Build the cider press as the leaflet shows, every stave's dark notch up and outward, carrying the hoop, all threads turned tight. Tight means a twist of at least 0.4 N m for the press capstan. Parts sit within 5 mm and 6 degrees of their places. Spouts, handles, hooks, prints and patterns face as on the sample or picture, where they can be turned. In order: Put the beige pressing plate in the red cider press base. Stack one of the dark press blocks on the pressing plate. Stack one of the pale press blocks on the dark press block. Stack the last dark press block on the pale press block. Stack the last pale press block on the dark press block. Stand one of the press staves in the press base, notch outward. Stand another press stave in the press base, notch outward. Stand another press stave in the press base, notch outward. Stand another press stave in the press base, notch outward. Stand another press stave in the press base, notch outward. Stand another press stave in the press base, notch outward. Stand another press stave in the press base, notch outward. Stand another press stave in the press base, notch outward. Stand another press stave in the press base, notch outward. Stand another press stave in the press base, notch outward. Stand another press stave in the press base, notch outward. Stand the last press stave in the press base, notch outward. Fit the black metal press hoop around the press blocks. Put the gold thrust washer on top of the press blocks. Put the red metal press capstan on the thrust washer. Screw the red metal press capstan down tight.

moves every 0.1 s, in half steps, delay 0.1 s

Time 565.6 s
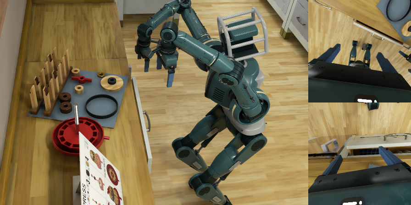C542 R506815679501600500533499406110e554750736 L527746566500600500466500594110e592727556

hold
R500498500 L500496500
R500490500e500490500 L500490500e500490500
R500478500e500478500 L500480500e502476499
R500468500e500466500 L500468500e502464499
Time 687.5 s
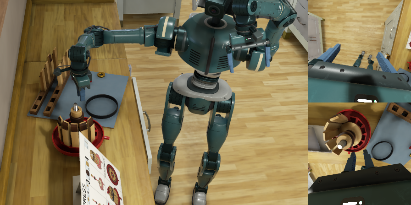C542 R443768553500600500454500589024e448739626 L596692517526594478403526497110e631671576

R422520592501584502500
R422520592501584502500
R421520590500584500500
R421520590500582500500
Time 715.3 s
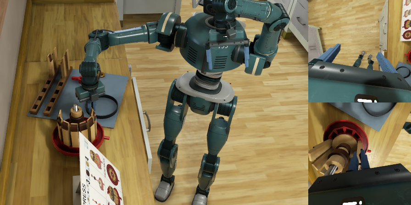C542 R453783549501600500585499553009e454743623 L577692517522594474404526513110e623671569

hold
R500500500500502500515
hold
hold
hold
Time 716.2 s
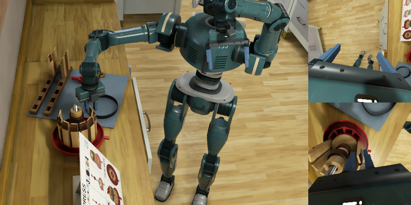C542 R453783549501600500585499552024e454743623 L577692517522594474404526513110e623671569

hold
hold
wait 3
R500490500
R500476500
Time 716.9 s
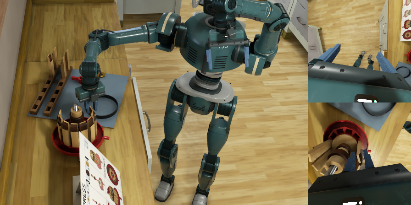C542 R453783549501600500585499552024e454743623 L577692517522594474404526513110e623671569

R500458500
R499446503500498500500
R493448516500490500500
R484458532500478500500
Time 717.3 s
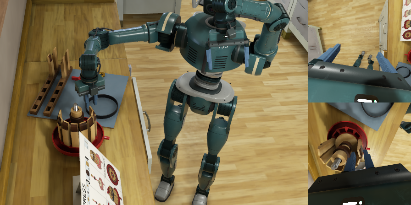C542 R453775550500600500585500553024e454740622 L577692517522594474404526513110e623671569

R469478562500456500500
R457496590500434500500
R449510604500426500500
R448514606500426500500
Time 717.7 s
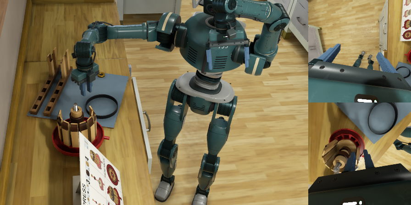C542 R446769565501600500559500581024e451739633 L577692517522594474404526513110e623671569

R448516606501424502500
R448516606501424502500
R448516606500424500500
R447516607500424500500
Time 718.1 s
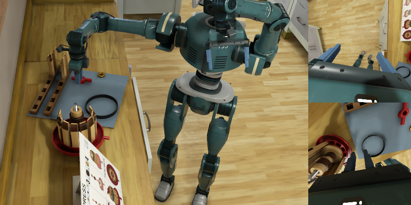C542 R434773588500600500508500600024e451739656 L578692517522594474404526513110e623671569

R448516606501424502500
R448516606501424502500
R448516606503424501500
R447516607502424499500e529496562
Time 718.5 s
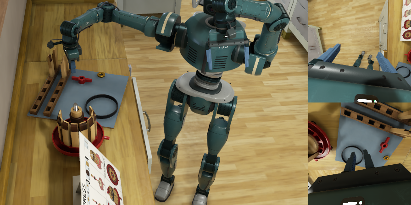C542 R423777611500600499454501589024e456736675 L578692517522594474404526513110e623671569

R448516606500424500500
R448518606500424500500
R450520605501424502500
R454522601501428502500
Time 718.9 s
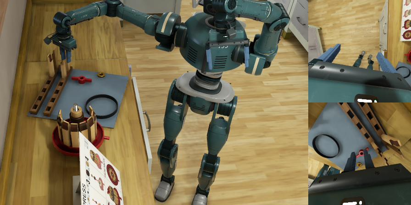C542 R413780631501600499418501557024e463734687 L577692517522594474404526513110e623670569

R464520581501440502500
R475516556503456501500
R487510529503476501500
R496504509500492500500
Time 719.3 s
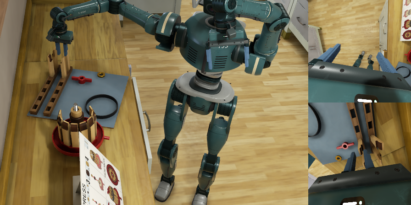C542 R405784649500600500401500514024e467733692 L577692517522594474404526513110e623670569

hold
hold
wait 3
R501500497
hold
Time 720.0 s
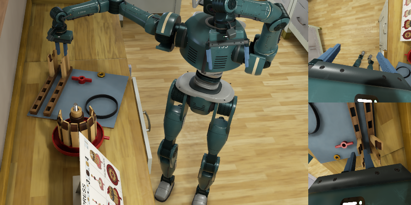C542 R405785650500600500401500513024e467733692 L577692517522594474404526513110e623670569

hold
hold
R501508497500502500500
R501516497500504500500
R501526497
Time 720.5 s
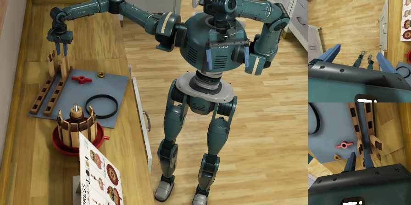C542 R405785649500600500401500513024e467733692 L577692517522594474404526513110e623670569

R500532500e501508502
R500534500e501512502
R500530500e500504500
R500520500e500502500
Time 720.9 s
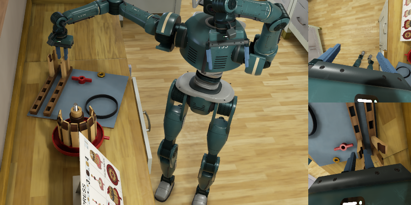C542 R405791649500600500401500515024e467734692 L577692517522594474404526513110e623671569

R500510500
hold
hold
R500500500500500500476
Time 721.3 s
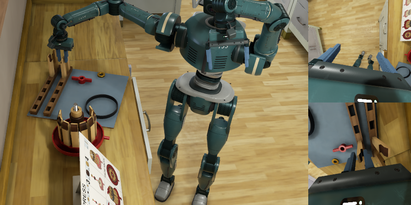C542 R405794649500600500401500514024e467734692 L577692517522594474404526513110e623671569

hold
hold
hold
hold
